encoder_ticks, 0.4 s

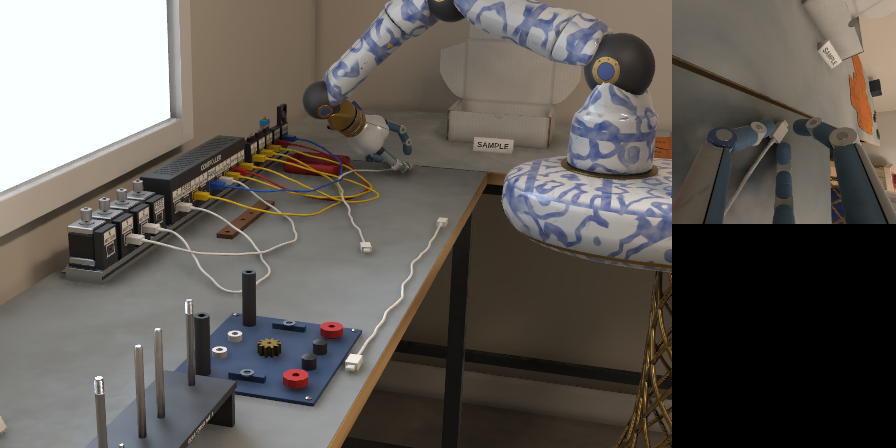R joints 23 67 15 72 119 -85 26, 481 -298 24, -51 -64 -57, -85 31 41, 25, tips 0 -21 147, 18 10 146, -18 10 147. Torso joints 584. Base. Camera 69 1689 527, 25 -92 -31, -96 -27 2
2305,2816,2216,2864,3398,1077,2346,25,0,-21,147,18,10,146,-18,10,147,584,0,0,2048

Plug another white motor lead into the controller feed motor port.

2305,2823,2214,2863,3396,1083,2350,26,0,-22,147,17,10,146,-18,10,147,584,0,0,2048
